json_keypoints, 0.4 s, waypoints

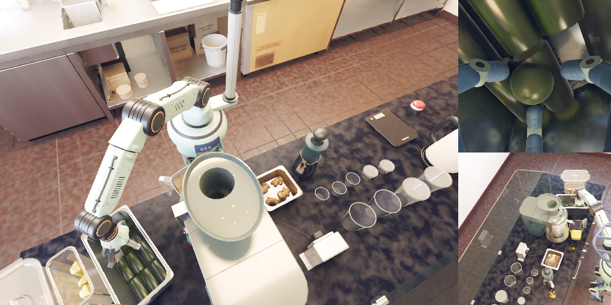R 429 -473 47, 0 0 -100, -68 -73 0, 57, tips 0 -36 138, 32 19 140, -32 18 138. Camera 790 -197 967, -52 23 -83, 42 91 -1
{"arm": {"points": [428.6, -473.2, 167.1, 455.3, -445.0, 47.2, 402.8, -501.8, 47.1], "thumb": [0.0, -36.3, 137.8], "index": [31.9, 18.5, 139.5], "middle": [-31.9, 18.2, 137.7]}}

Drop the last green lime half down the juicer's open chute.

{"arm": {"points": [428.2, -470.5, 165.1, 451.1, -445.7, 45.1, 405.0, -495.8, 45.2], "thumb": [0.0, -29.9, 134.4], "index": [26.2, 14.8, 133.3], "middle": [-23.9, 14.2, 132.7]}}
